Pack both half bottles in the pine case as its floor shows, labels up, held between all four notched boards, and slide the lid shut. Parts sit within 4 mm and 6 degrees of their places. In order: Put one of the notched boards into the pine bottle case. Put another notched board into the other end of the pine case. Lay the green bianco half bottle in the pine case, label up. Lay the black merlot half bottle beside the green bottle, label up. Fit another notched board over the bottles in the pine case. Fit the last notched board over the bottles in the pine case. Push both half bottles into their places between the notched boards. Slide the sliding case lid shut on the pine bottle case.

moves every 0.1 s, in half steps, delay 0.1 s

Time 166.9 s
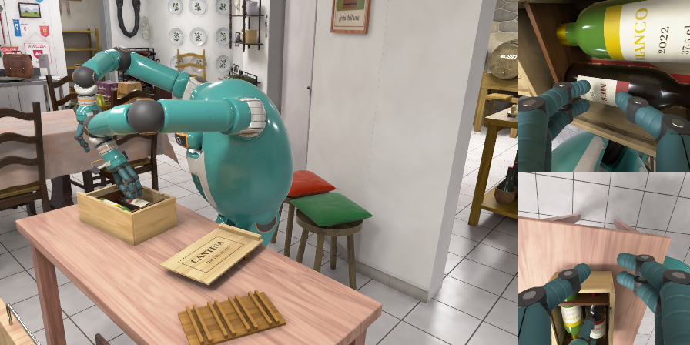C519 R357600596500600500554500584028t500477646i512522646m488522647e362533670 L403628554546587485437544564026t500520644i512478647m488477646e429556514

L499506494t500506502
Lt500507502
hold
Lt500508502
L500506500t500509503
hold
L499508498t500510503
L498510496
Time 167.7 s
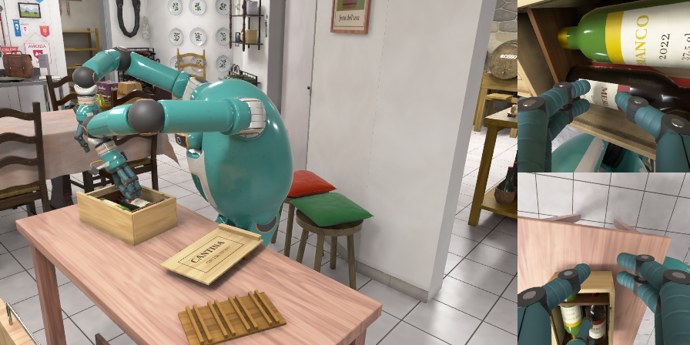C519 R357600596500600500554500584028t500477646i512522646m488522647e362533670 L403628553546587485437544564026t500521645i512478647m488477646e430556513

L499510494t500511503
L499510494t500512503
hold
Lt500513503
hold
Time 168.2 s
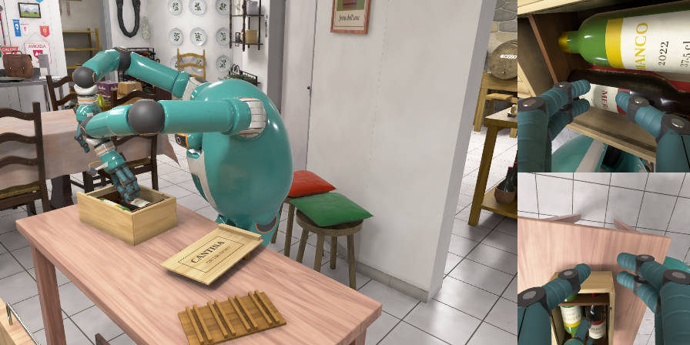C519 R357600596500600500554500584028t500477646i512522646m488522647e362533670 L402628552546587485437544564027t500522645i512478647m488477646e430556513

Lt500513503
Lt500514503
L505510496
Lt500514503
Lt500514503
hold
Lt500508501
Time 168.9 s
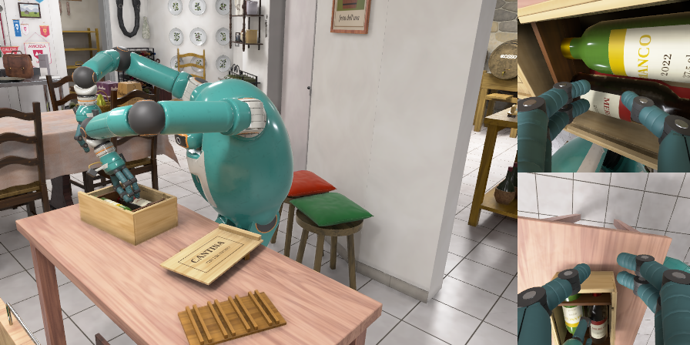C519 R357600595500600500554500584028t500477646i512522646m488522647e362533670 L402629551546587485437544564034t500528647i512478647m488477646e430557512

Lt500507501
Lt500505501
hold
Lt500503500
Lt500502500
Lt500501500
L504496503t500501500
L504484503t500500501
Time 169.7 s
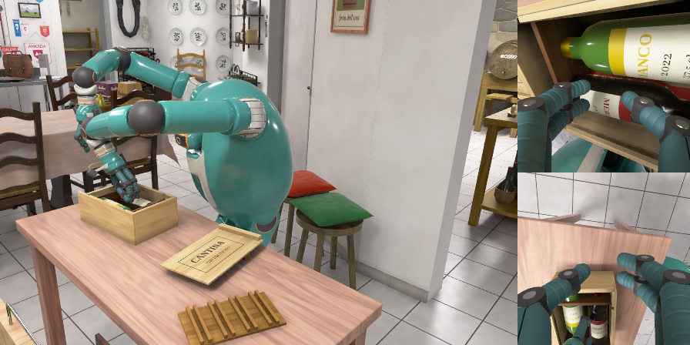C519 R357600595500600500554500584028t500477646i512522646m488522647e362533670 L402629551546587485437544564034t500528646i512478647m488477646e430557513

L497480508504500503500t500499500
L490486516508498507500t500496499
L485494525510496513500t500496499
L482502528511496515500
L482506528511496515500t500498500
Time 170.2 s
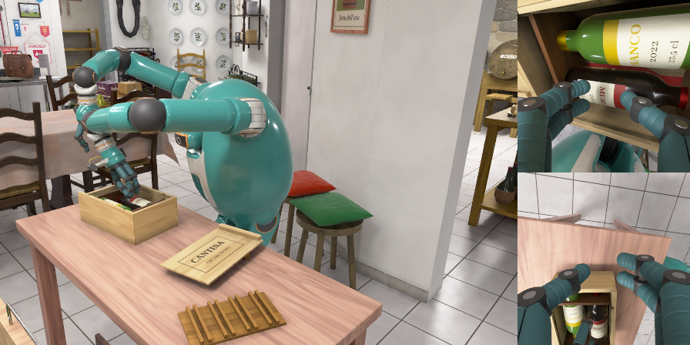C519 R357600596500600500554500584028t500477646i512522646m488522647e362533670 L401625554542590490434538565032t500526646i512478647m488477646e431555512

L485508529511496515500
L487512524509498509500
L488516517
L492516511503500501500
L497512504
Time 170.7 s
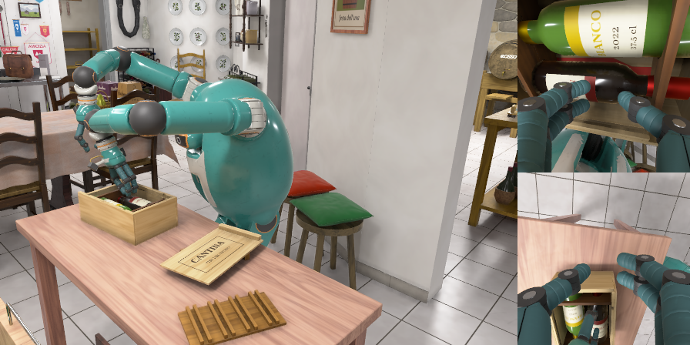C519 R357600595500600500554500584028t500477646i512522646m488522647e362533670 L396628561533594498429526566030t500524646i512478647m488477646e431557512

L503508496
L505504491
L504504489
L503504488
hold
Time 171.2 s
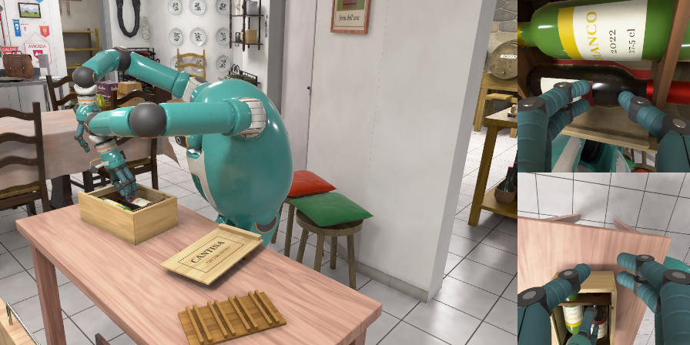C519 R357600596500600500554500584028t500477646i512522646m488522647e362533670 L396630561532595499429525566030t500525646i512478647m488477646e431558511

hold
L501500497t500498499
L498494496
L501486493
L506478489
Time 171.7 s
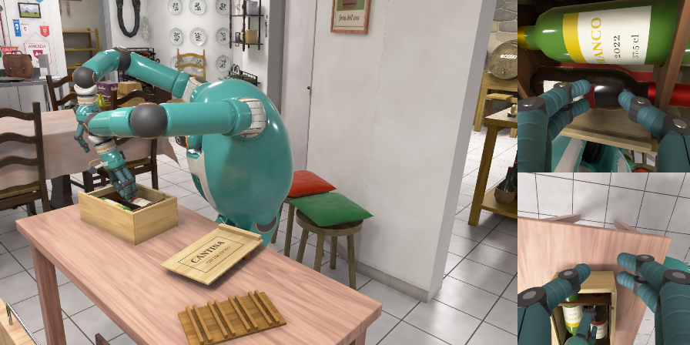C519 R357600595500600500554500584028t500477646i512522646m488522647e362533670 L396629559533595499429525566030t500524645i512478647m488477646e432558511

L506482489
Lt500500501
hold
hold
L498504510
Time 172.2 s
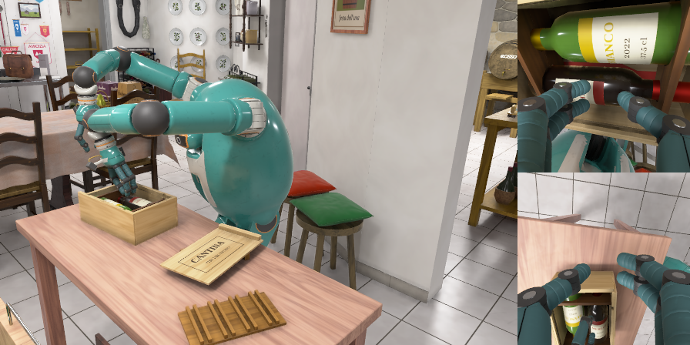C519 R357600595500600500554500584028t500477646i512522646m488522647e362533670 L397626557533595499429525566029t500524645i512478647m488477646e433556509

L497510517
L496512520
L495512518
L498512510
L502512504
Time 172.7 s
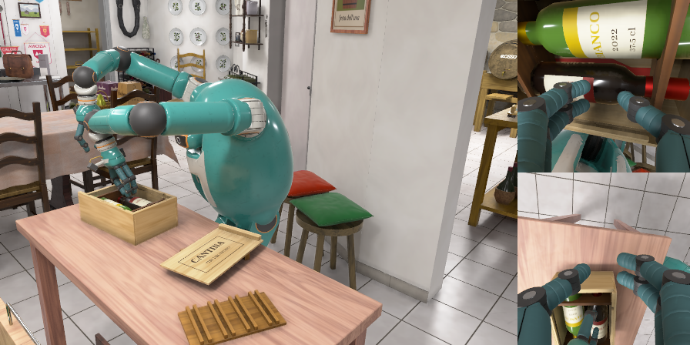C519 R357600596500600500554500584028t500477646i512522646m488522647e362533670 L396628561533594499429525566029t500524646i512478647m488477646e431557512

L503508496
L506506493
L505504491
L506506489
L507506486t500499499
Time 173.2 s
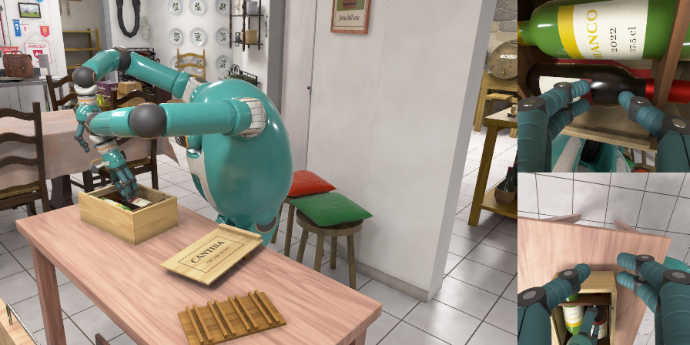C519 R357600596500600500554500584028t500477646i512522646m488522647e362533670 L397630561532595499429525566030t500525646i512478647m488477646e431558511

L507506486497502499500
hold
hold
L498498496t500498500
L498490496t500497500
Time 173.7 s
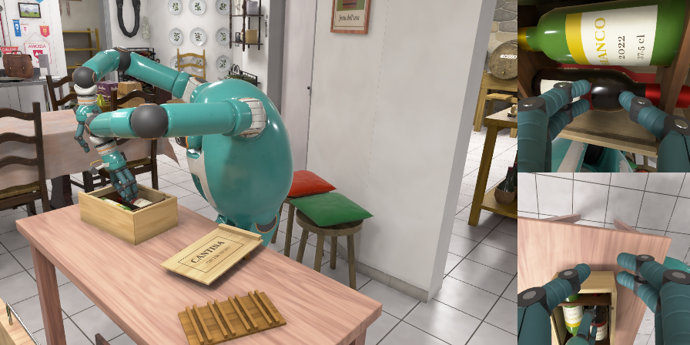C519 R357600596500600500554500584028t500477646i512522646m488522647e362533670 L397630559532595499430525567031t500525645i512478647m488477646e433558510

L503480492500500500500t500498500
L509474487t500500501
L509484491t500501500
hold
L500500500
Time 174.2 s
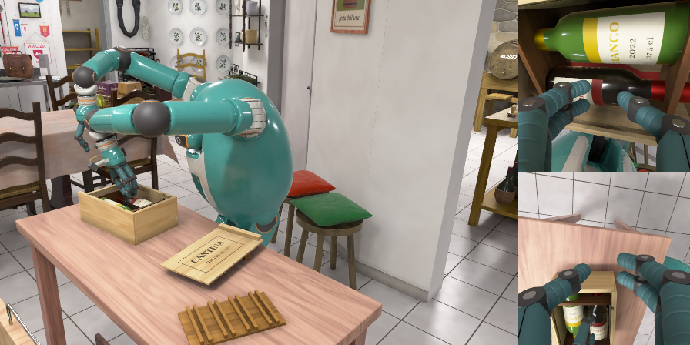C519 R357600595500600500554500584028t500477646i512522646m488522647e362533670 L399626557532595498430525566029t500524646i512478647m488477646e434556508

hold
L502500499499500498500
L505500496495502494500
L507498492490504489500e485490516
L511496490486504484500
L513498490484504481500
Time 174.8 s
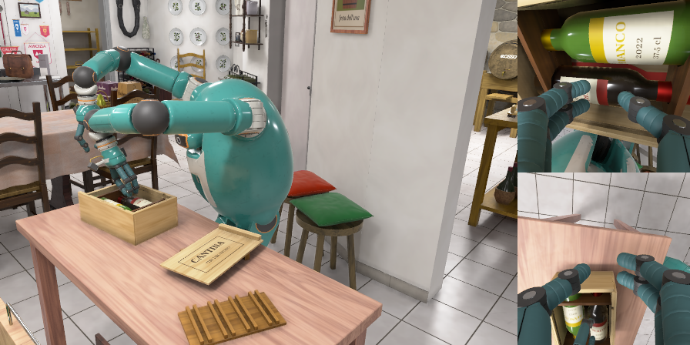C519 R357600595500600500554500584028t500477646i512522646m488522647e362533670 L400626555537593494432531566029t500524645i512478647m488477646e433555510

L509506491488504484500
L506516495493504490500
L503520496
L498518501
L496512502
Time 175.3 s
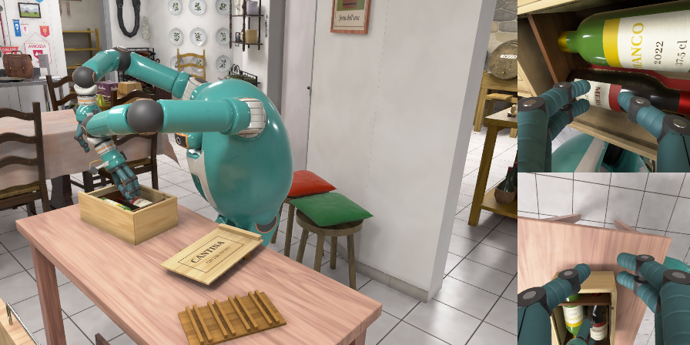C519 R357600595500600500554500584028t500477646i512522646m488522647e362533670 L402628553547587485438544565028t500523645i512478647m488477646e429556514

L496510500
Lt500506502
L497508499t500507503
L497506499t500509503
Lt500510504
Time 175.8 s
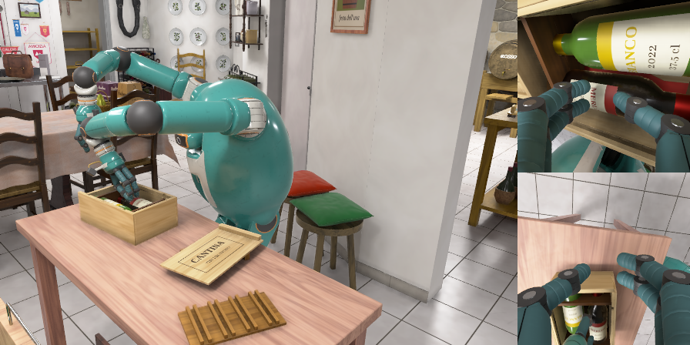C519 R357600595500600500554500584028t500477646i512522646m488522647e362533670 L401629553546587485438544565024t500519643i512478647m488477646e428557515

L501500502t500511504
L503494501t500512504
L504490500t500512503
L504488500t500511502
L503490501
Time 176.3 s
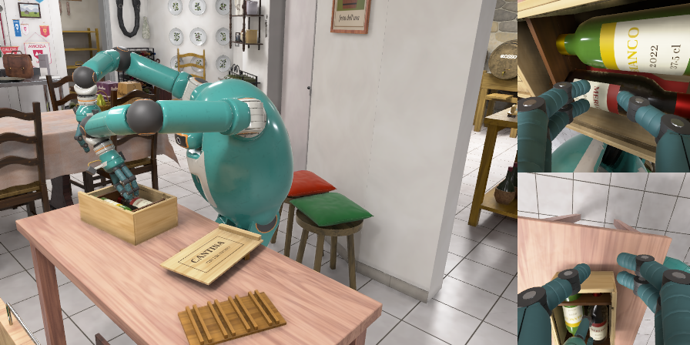C519 R357600595500600500554500584028t500477646i512522646m488522647e362533670 L401627553546587485438544565030t500525646i512478647m488477646e429556514

Lt500504500
Lt500499499
Lt500494498
Lt500493498
hold
